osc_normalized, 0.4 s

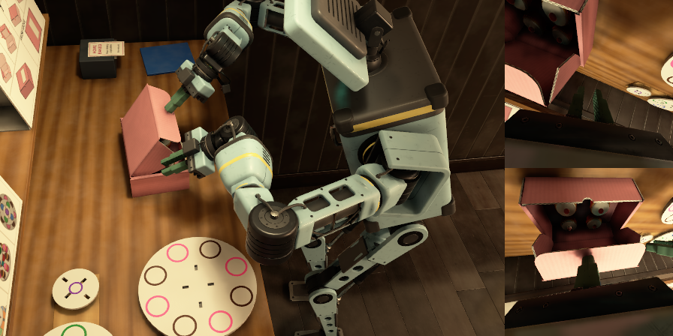R 555 -76 1088, 67 31 -68, -43 90 -1, 0. L 558 108 1057, 83 -3 -56, -10 98 -20, 18. Base. Camera 479 1030 2092, -10 -66 -74, -100 6 7

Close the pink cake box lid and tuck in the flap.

[0.000, 0.000, 0.000, 0.000, 0.000, 0.000, 1.00, 0.357, -0.035, 0.046, -0.243, 0.334, -0.143, 1.00, 0.000, 0.000, 0.000]
